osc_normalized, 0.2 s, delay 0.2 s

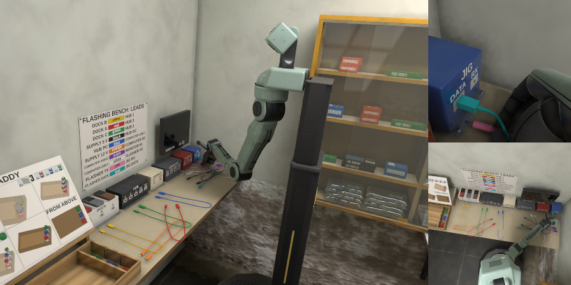R 562 -480 -3, 44 -2 -90, -6 -100 0, 0, tips 23 44 128, 26 62 131, 8 52 83, -13 48 74. Base. Camera -184 1369 817, 33 -89 -31, -93 -37 7

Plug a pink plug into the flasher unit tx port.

[-0.005, -0.010, 0.019, 0.000, 0.000, 0.000, 1.00, 0.000, 0.000, 0.000, 0.000, 0.000, 0.000, 0.000, 0.000, 0.000, 0.000, 0.000, 0.000, 0.000, 0.000, 0.000]
